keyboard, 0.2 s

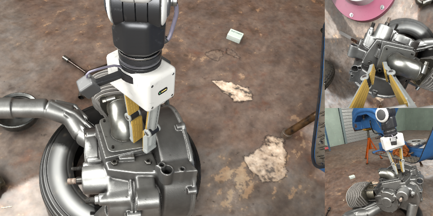R 19 532 333, 8 99 -14, -68 16 71, 24. Camera 871, 8 79 60, 99 -10 0

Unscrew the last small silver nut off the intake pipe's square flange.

> f1 w2 i2 e12 l3 z5
